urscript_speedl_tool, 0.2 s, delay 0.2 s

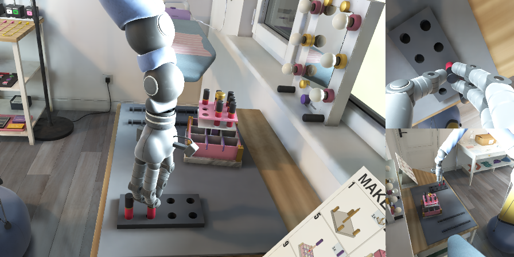R -36 489 544, -2 100 -6, -44 -6 -90, 6, tips 0 -15 176, 15 13 178, -15 14 178. Base. Camera 1337, 5 50 87, 99 -11 0

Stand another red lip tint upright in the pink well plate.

speedl(in_tool([-0.012, -0.058, -0.218, 0.00, 0.00, 0.04]), a=5)
rq_move(255)
set_thumb([0.000, 0.000, 0.000])
set_index([0.000, 0.000, 0.000])
set_middle([0.000, 0.000, 0.000])
set_base([0.000, 0.000, 0.00])
